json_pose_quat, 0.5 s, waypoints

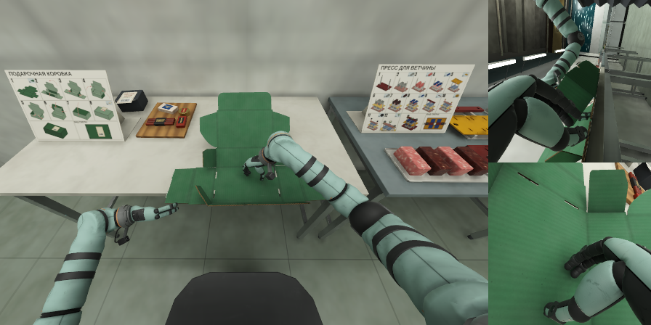R 503 -43 820, -7 -13 -99, 50 85 -15, 47, tips 12 11 105, 17 71 105, 3 69 106. L 373 242 819, 56 -60 -57, 22 78 -59, 11, tips 13 -27 104, 18 -51 106, 3 -51 105. Base. Head 0 43. Camera 143 0 1347, 63 0 -78, 0 -100 0
{"right": {"position": [0.503, -0.043, 0.820], "rotation": [0.017, -0.261, -0.963, 0.071], "gripper": 0.047, "thumb": [0.012, 0.011, 0.105], "index": [0.017, 0.071, 0.105], "middle": [0.003, 0.069, 0.106]}, "left": {"position": [0.373, 0.242, 0.819], "rotation": [0.319, 0.004, 0.886, -0.335], "gripper": 0.011, "thumb": [0.013, -0.027, 0.104], "index": [0.018, -0.051, 0.106], "middle": [0.003, -0.051, 0.105]}, "base": [0.000, 0.000, 0.000], "head": [-0.002, 0.749]}

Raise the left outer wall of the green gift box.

{"right": {"position": [0.504, -0.044, 0.808], "rotation": [0.021, -0.265, -0.960, 0.084], "gripper": 0.053, "thumb": [0.013, 0.011, 0.105], "index": [0.018, 0.082, 0.105], "middle": [0.003, 0.071, 0.106]}, "left": {"position": [0.402, 0.252, 0.765], "rotation": [0.326, 0.005, 0.884, -0.335], "gripper": 0.012, "thumb": [0.012, -0.027, 0.104], "index": [0.018, -0.051, 0.105]}, "head": [-0.014, 0.750]}
